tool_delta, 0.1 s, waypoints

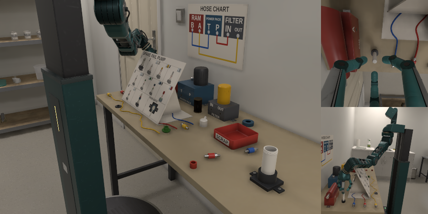R -71 423 1665, 0 100 0, -100 0 -4, 42, tips 0 -29 153, 26 15 153, -25 15 153. Base. Camera 527, -1 36 93, 100 2 0

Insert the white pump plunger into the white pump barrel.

R500501531500500500481t500511500i492495500m510495500 B501500500
